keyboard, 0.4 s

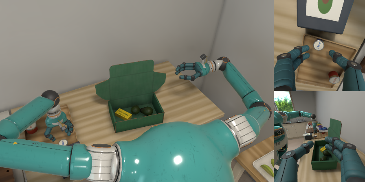R 234 754 966, -96 8 -28, -28 1 96, 30, tips 0 -24 145, 12 22 146, -12 23 147. L -330 934 717, 0 100 0, -81 0 -59, 52, tips 0 35 146, 12 -35 146, -12 -35 147. Base. Camera 1028, 2 67 74, 100 -3 0

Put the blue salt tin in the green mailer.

L> d1 f55 s1 thumb 0 5 1 index 0 -2 1 middle 0 -3 1
